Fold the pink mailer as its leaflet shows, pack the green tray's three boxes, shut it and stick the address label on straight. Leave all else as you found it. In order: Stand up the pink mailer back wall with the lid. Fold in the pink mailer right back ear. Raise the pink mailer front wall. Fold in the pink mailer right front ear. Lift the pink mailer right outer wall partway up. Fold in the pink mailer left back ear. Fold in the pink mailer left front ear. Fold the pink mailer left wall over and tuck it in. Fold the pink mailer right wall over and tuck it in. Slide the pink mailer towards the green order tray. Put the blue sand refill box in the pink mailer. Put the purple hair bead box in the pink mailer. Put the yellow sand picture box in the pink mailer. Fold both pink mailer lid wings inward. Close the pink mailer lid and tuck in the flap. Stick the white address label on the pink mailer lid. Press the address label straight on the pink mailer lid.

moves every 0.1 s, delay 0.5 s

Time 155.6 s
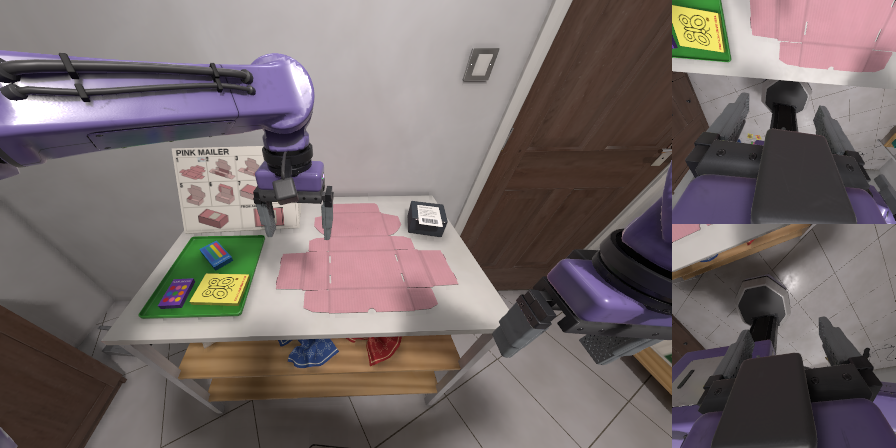C539 R565573279500600500600500493094e631552239 L485570327500600500600500493094e425514268 E504539

hold
R500497500 L500497500
R500491500e500491500 L500490500e500491500
R500481500e500481500 L500481500e500482500
R500471500e499472500 L500471500e500473499
R500466499e499468500 L500467500e501470499
R500466499e499468500 L500466500e501469499
R500468500e500469500 L500468500e501469499
R500473500e501471500 L500472500e499470500
R500481500e501478500 L500481500e498475501
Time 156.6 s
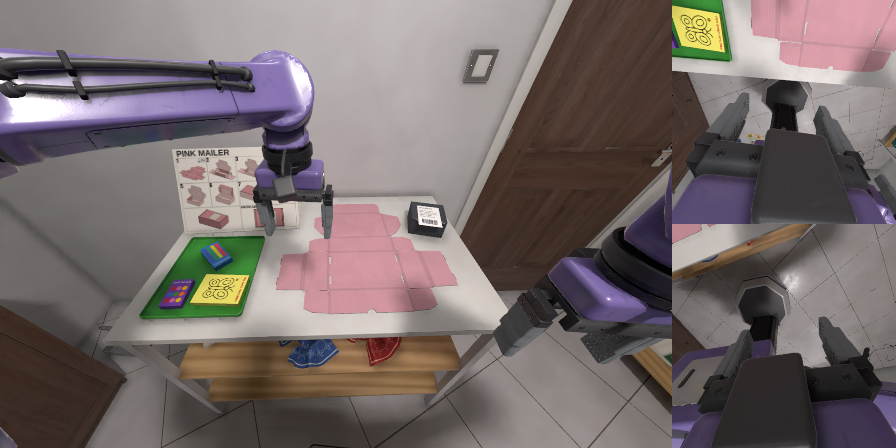C539 R565572279500600500600500493094e631551238 L485569327500600500600500493094e425514268 E504539

hold
hold
hold
R500499501
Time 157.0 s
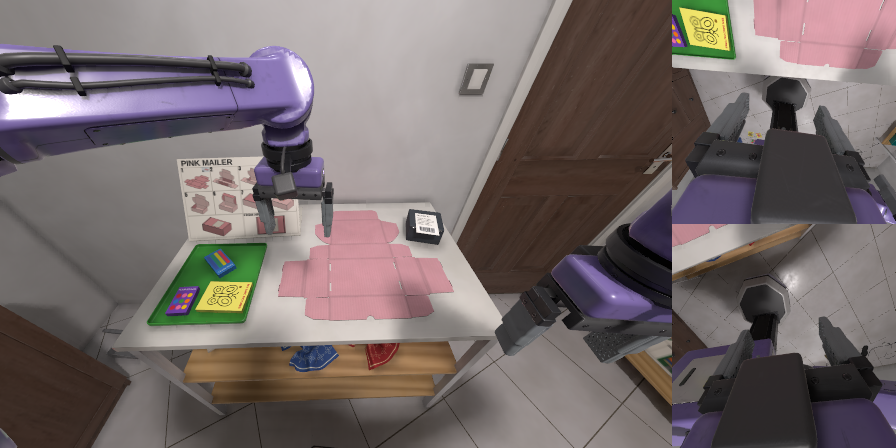C539 R565571279500600500600500493094e630551239 L485568327500600500600500493094e426514267 E504539

hold
hold
hold
hold
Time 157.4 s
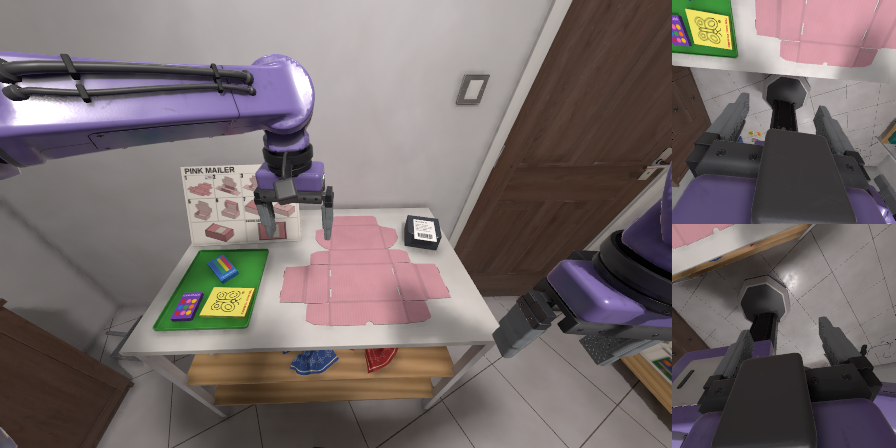C539 R565573279500600500600500493094e631552239 L485570327500600500600500493094e425514268 E504539

R500501503
R500504509
R500507516
R501512524501501500500e500506514
R502516531502501501500e500509517
R502522538e501513521
R503527543502500501500e500514523
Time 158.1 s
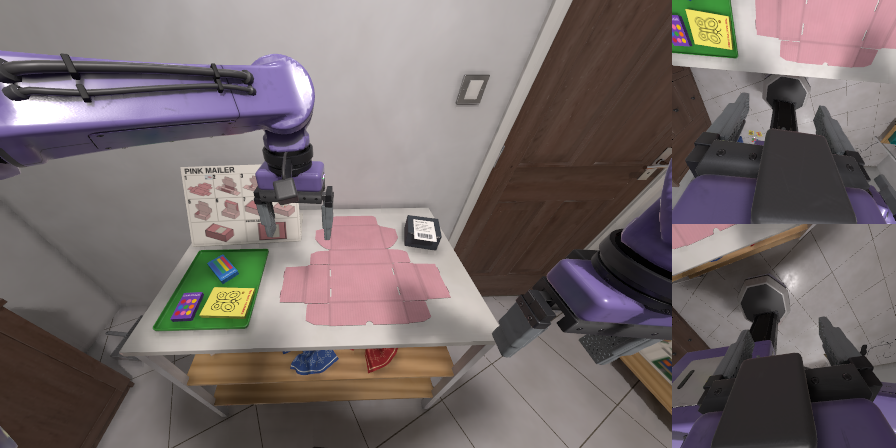C539 R565573279500600500600500493094e631552239 L485570327500600500600500493094e425514268 E504539

R503533547503500501500e500517524
R504538549e499521526
R505542550504500500500e499525526
R506546549504500500500e499528524
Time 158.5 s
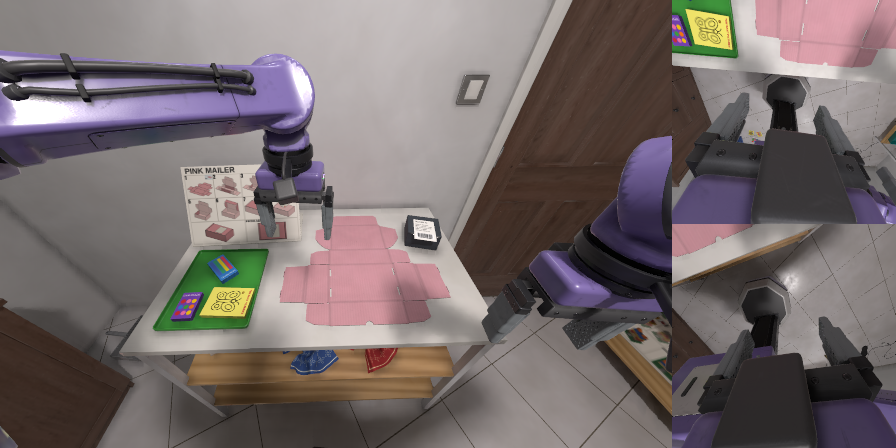C539 R566576285500600500600500492094e631552242 L485570327500600500600500493094e425514268 E504539

R506549547505500500500e499529521
R507550543e499530518
R507549538504500499500e499529515
R508547533504500499500e499530512
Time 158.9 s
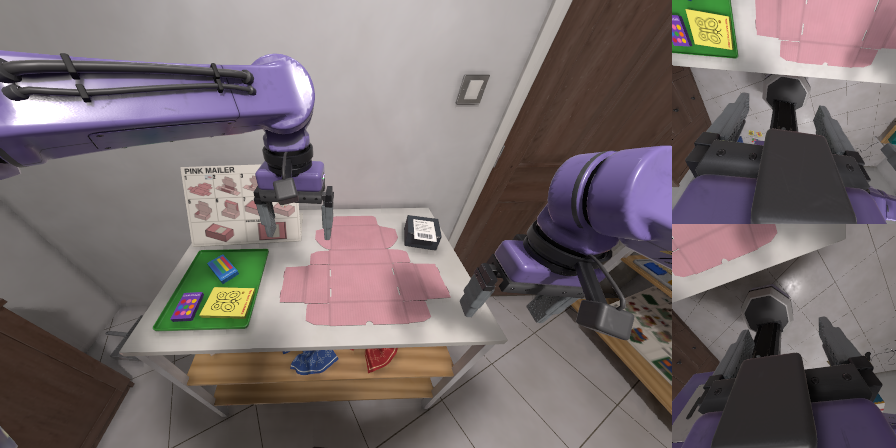C539 R566585299499600502600501492094e630557249 L485570327500600500600500493094e425514268 E504539

R507543527504499499500e499528509
R506537521504499499500e500524505
R505529515
R504520510
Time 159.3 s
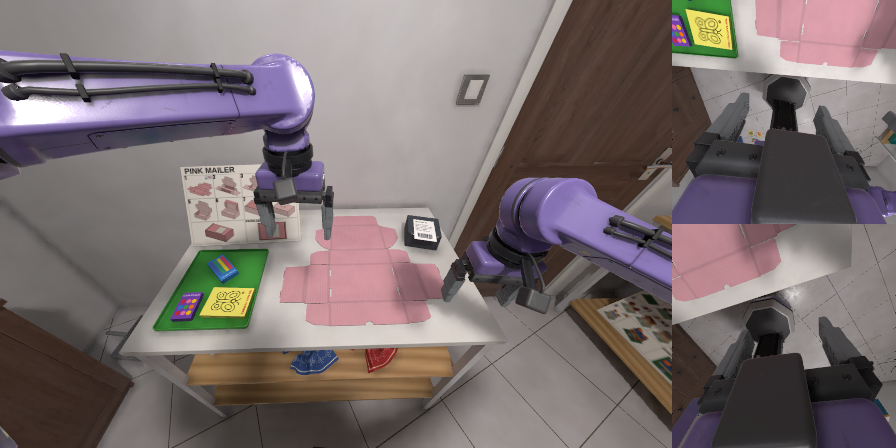C539 R568599313499600505600501492094e630565257 L485570327500600500600500493094e425514268 E504539

hold
hold
hold
hold
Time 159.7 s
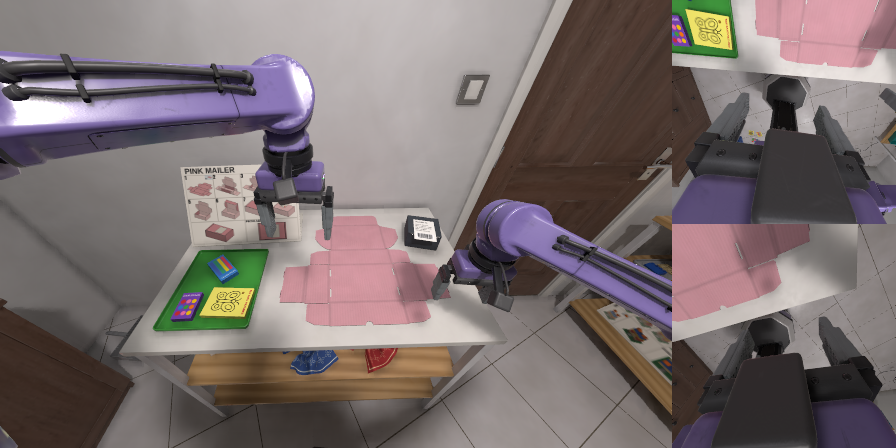C539 R570613322500600508600501493094e629574260 L485570327500600500600500493094e425514268 E504539

R500500500
L499501499
L499506499499502500500e496505505
L497513498497503501500e490510512
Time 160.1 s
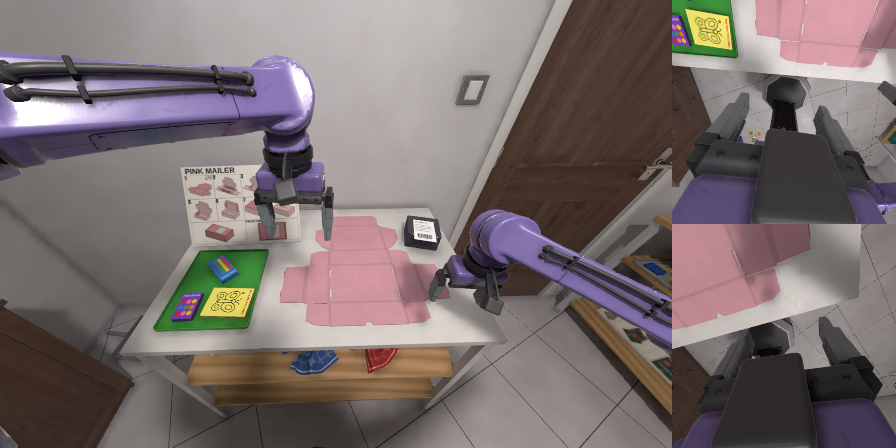C539 R571619325500600510600500493094e629577260 L485570327500600500600500493094e425514268 E504539

L495523498495506501500e484518522
L493531498494508501500e477525530
L490539498493510500500e470534535
L487544498494510499500e464543538
L483547499495510497500e459552537
L480548501497508496500e455561534
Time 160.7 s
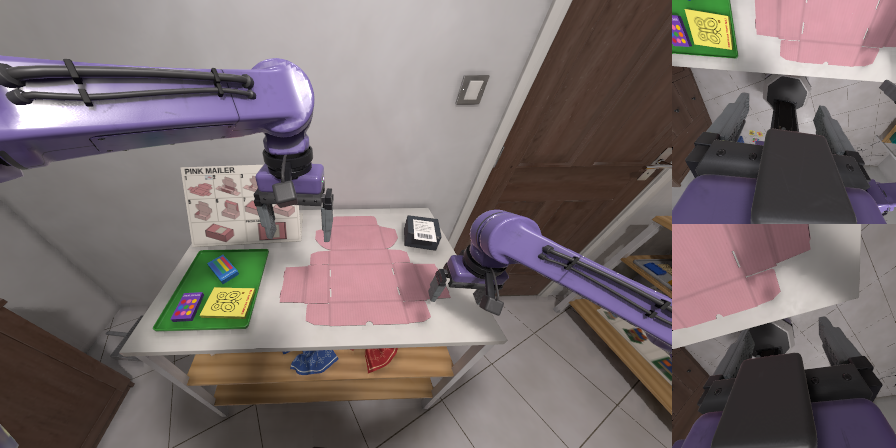C539 R571618325500600510600500493094e629577261 L484571327500600499600500492094e424515269 E504539

L475548504500506495500e453568528
L470548507503503495500e452572519
L464546510505499496500e452572508
L460543512507496497500e455569498
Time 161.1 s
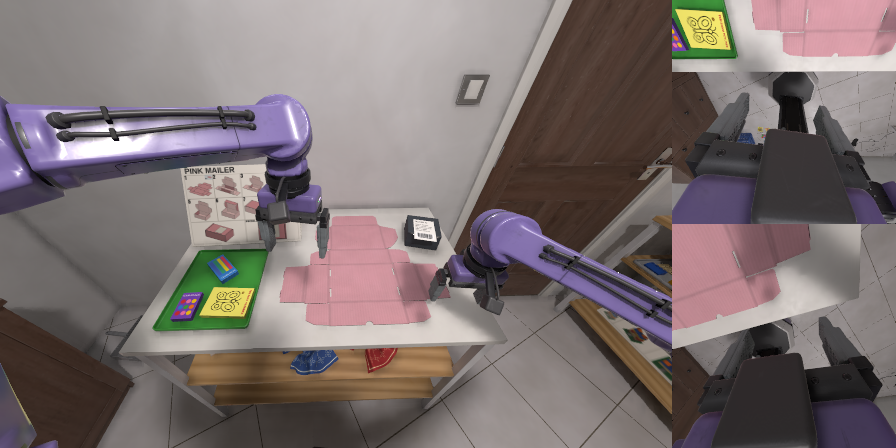C539 R571618325500600510600500493094e629577260 L482582326499600493599500483094e416523279 E504539

L455540513508493498500e459563489
L453536512509490500500e463556482
L452531511509489502500e466549477
L455526508509489503500e473537476
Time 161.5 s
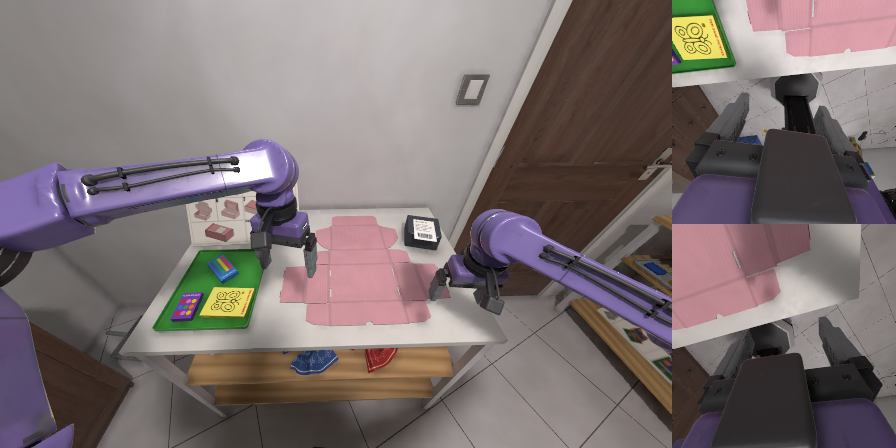C539 R571618325500600510600500493094e629577260 L475597327503600491597495475094e402543288 E504539

L460520506508490504500e478528477
L468515504506492504500e483521481
L478509503504495503500
hold
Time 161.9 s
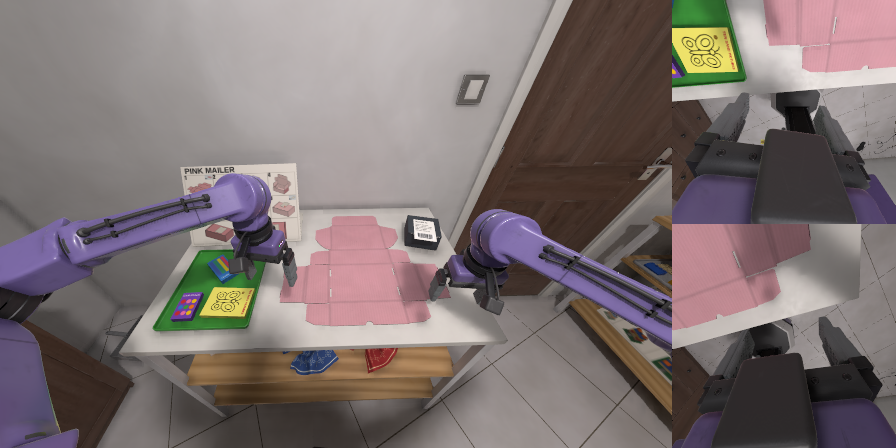C539 R571618325500600510600500493094e630577260 L463609331506600499598494480094e389563286 E504539

hold
hold
hold
hold
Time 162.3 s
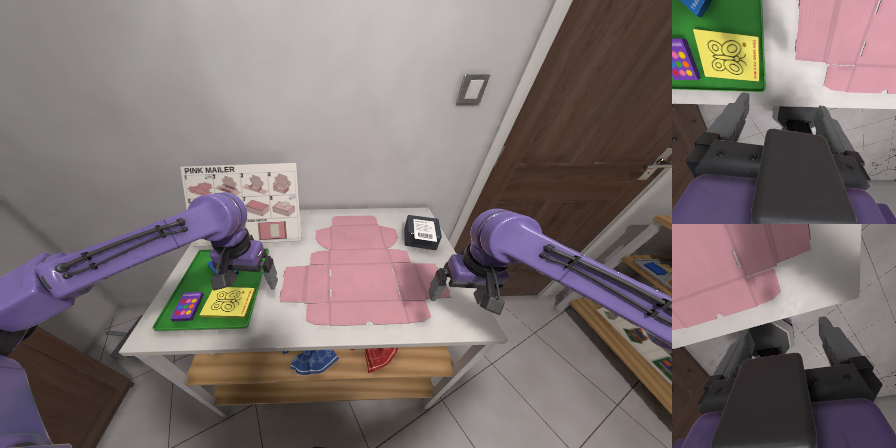C539 R571618325500600510600500493094e630576260 L450616333502600508600498490094e382573279 E504539

B500500503
B500500509
B500500517
B500500524
L499500499 B500500530
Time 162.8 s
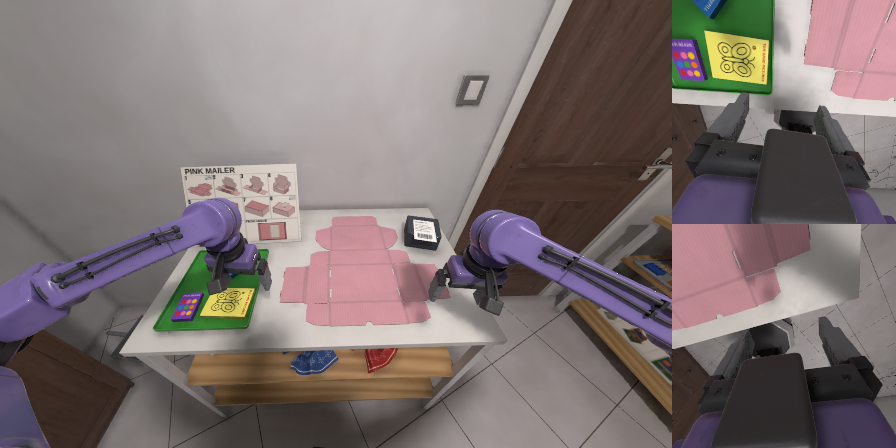C539 R571619325500600510600500493094e629577260 L447618333501600510600500493094e380575278 E504539

R499500500 L499500499500499500500 B500500537
R499500500 L499500499 B500500543
B500500549
B500500555
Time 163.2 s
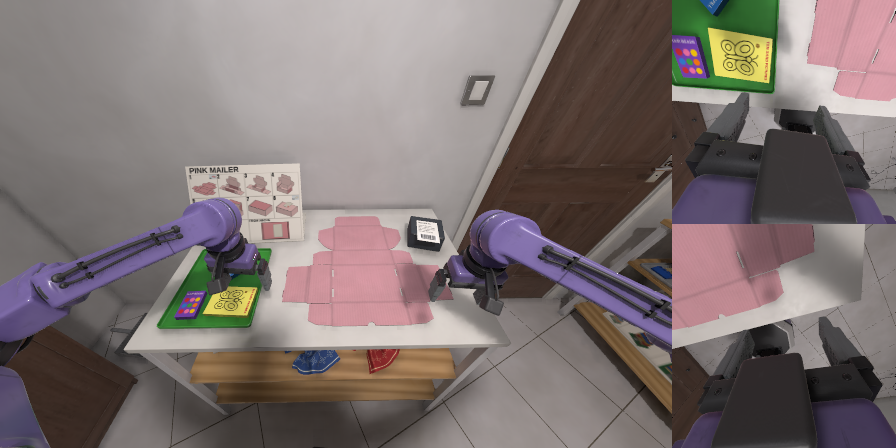C539 R571619325500600510600500493094e629577260 L447618333501600510600500493094e380575278 E504539

R499500501 L499500500 B500500561
B500500566
B500500570
R499499500 B500500574
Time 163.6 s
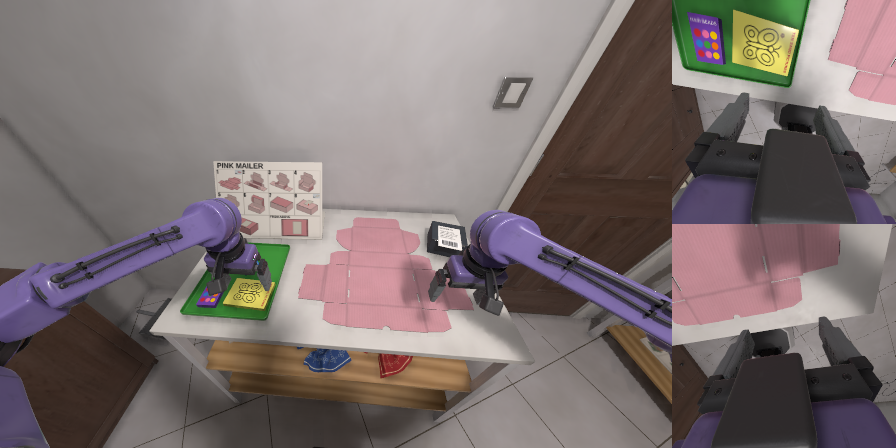C539 R571619325500600510600500493094e629577260 L446618333500600510600500493094e380575278 E504539

L499500499 B500500578
B500500582
B500500585
B500500587
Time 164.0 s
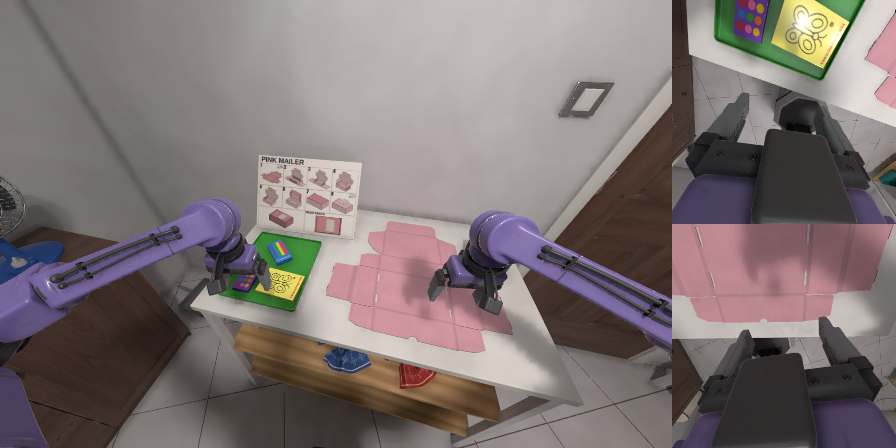C539 R571619325500600510600500493094e629577261 L446618333500600509600500494094e380575277 E504539

B500500588
R500500500 B500500590
B500500591
B500500591
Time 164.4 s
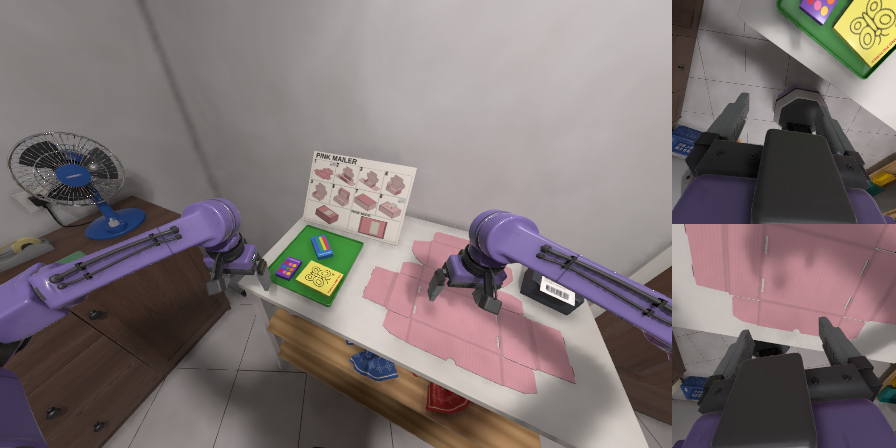C539 R571619325500600510600500493094e629577261 L446618333500600509600500494094e380575277 E504539

B500500591
B500500590
B500500589
B500500586
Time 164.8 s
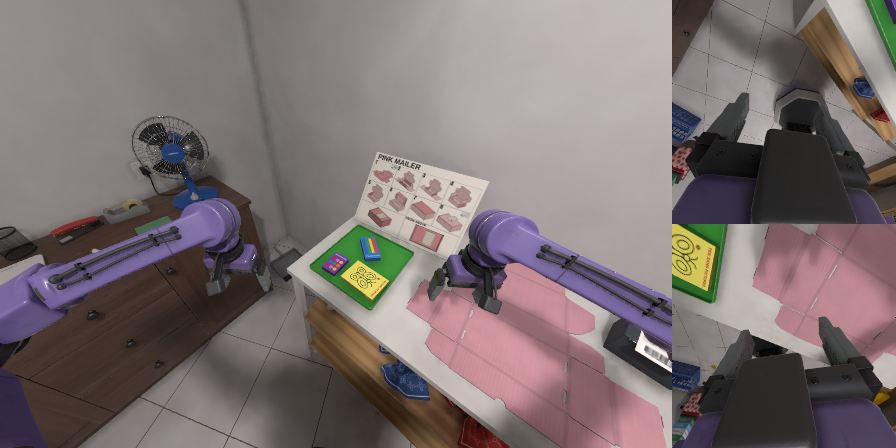C539 R571619325500600510600500493094e629577261 L446618333501600509600500494094e380575277 E504539

B500500584
B500500581
B500500578
B500500574
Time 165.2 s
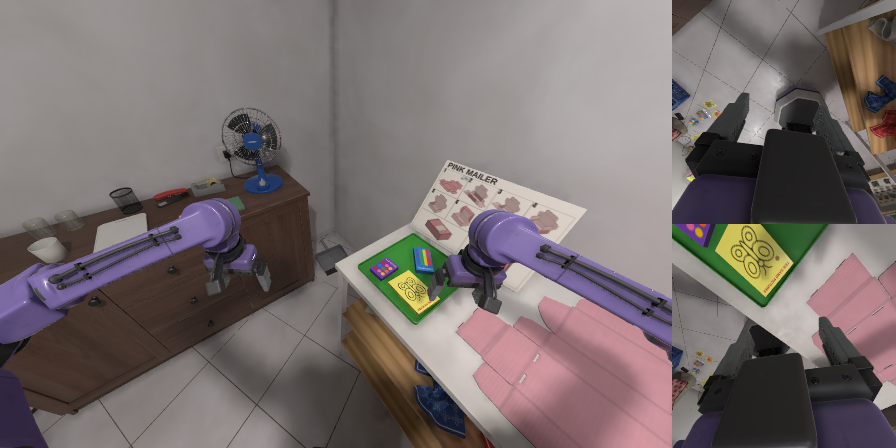C539 R571619325500600510600500493094e629577261 L446618333501600509600500494094e380575277 E504539

B500500569
B500500564
R501500499 B500500559
L501500500 B500500553
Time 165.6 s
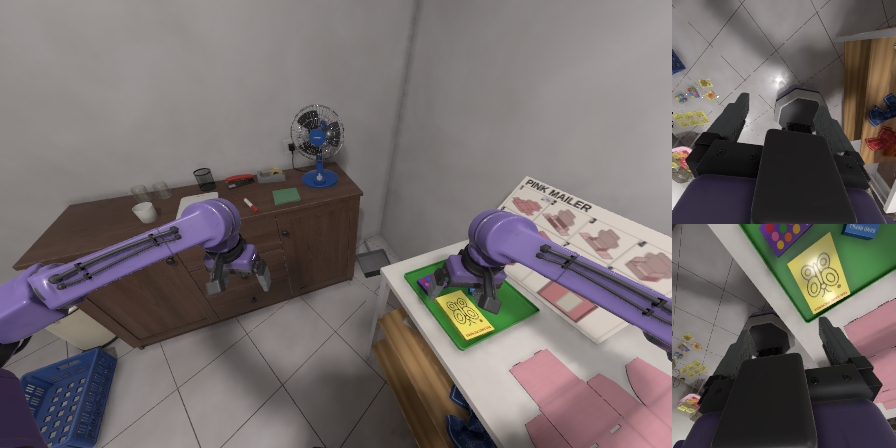C539 R571619325500600510600500493094e629577261 L446618333501600509600500494094e380575277 E504539

B500500547
B500500541
B500500535
B500500529
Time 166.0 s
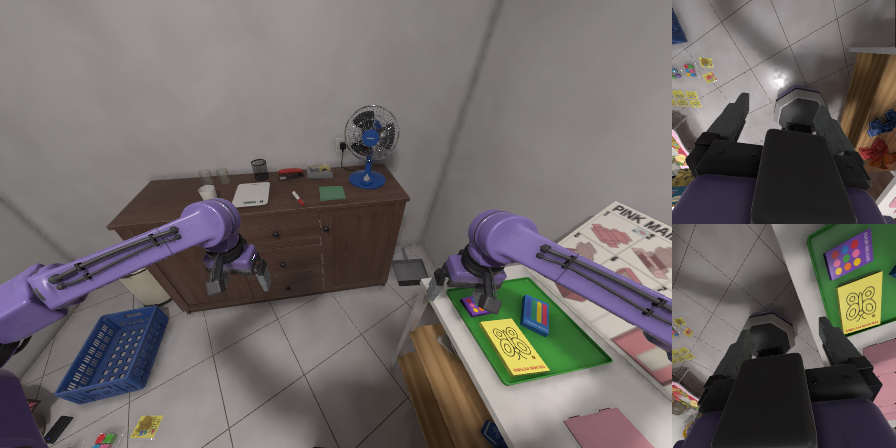C539 R571619325501600510600500493094e629577261 L446618333501600510600500494094e380575277 E504539

L501499500 B500500522
R501500499 B500500515
L502499501 B500500507
L501500501 B495500502
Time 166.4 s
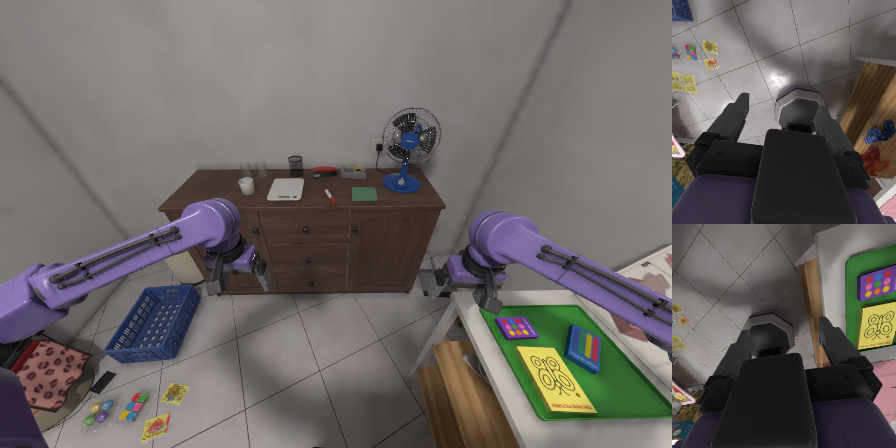C539 R571619325501600510600500493094e629577261 L446618333501600510600500494094e380575277 E504539

B482500499
B465500499
R500497495 B453500499
B450500500
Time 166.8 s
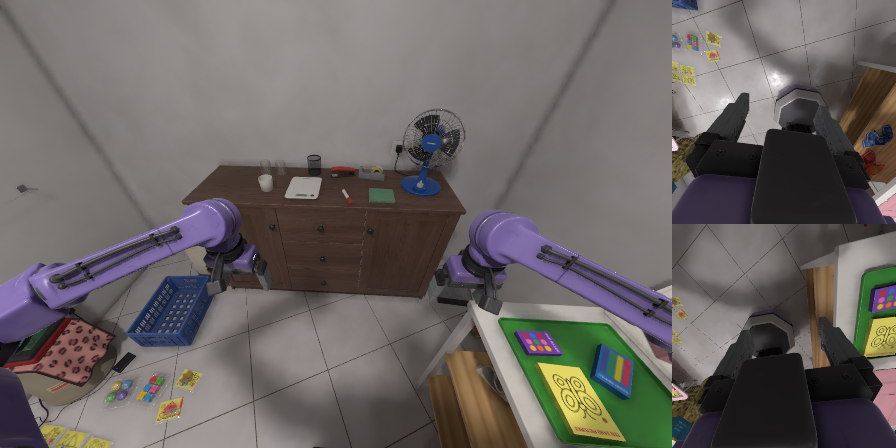C539 R571619325501600510600500493094e630577261 L446618333501600510600500494094e380575277 E504539

B456500499
B469500500
B486500499
B497500496
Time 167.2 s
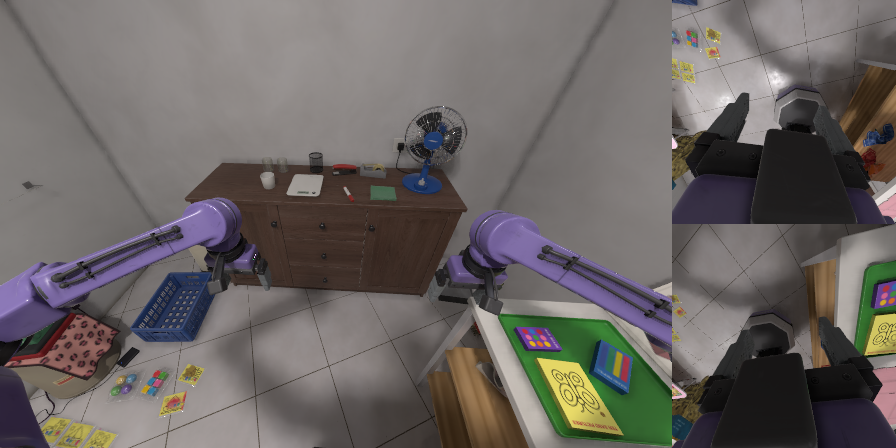C540 R571619324500600509600500493094e629576258 L446619333500600509600500494094e380575275 E504539

B501500489
B501500480
B500500472
R501499498 L502499498501501500500 B500500464
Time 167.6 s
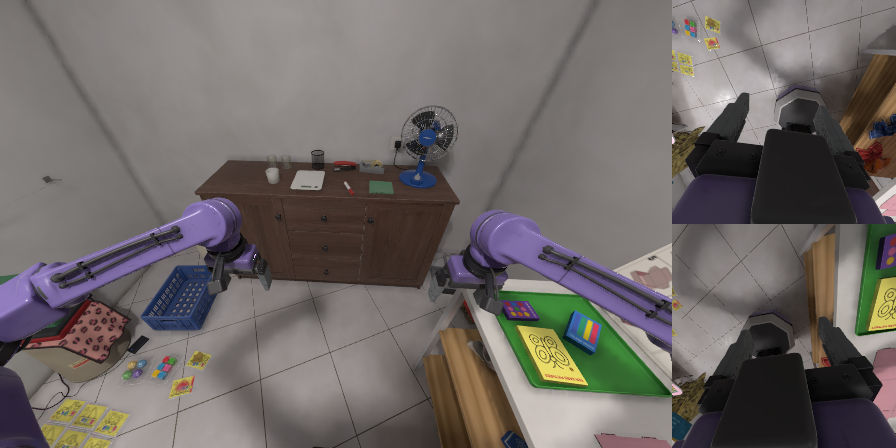C539 R571618325500599510600500493094e630577262 L447618334501599510600500494094e380575280 E504539

B500500457
B500500450
R501500500 L501500501 B500500444
R501500499 B500500438
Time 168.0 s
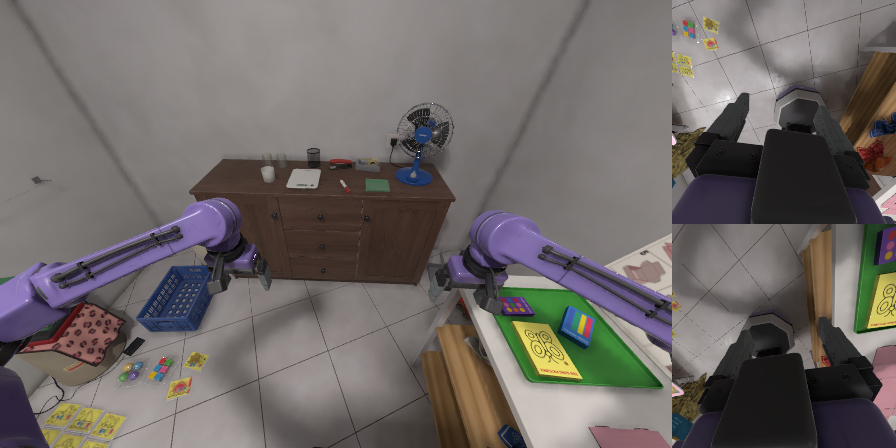C539 R571619325501600510600500493094e630577260 L447618333501600509600500494094e380575277 E504539

B500500433
B500500427
B500500423
R501500499 L501500500 B500500419
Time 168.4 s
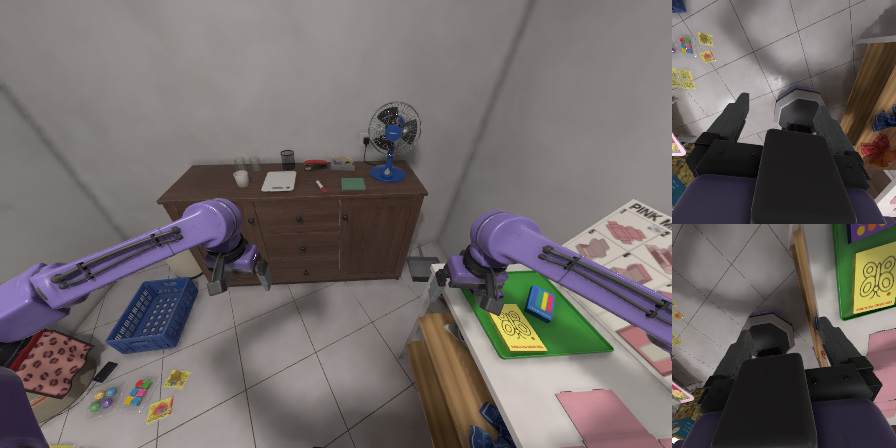C539 R571619325501600510600500493094e630577260 L447618333501599510600500493094e380575277 E504539

B500500416
B500500413
B500500412
B500500411
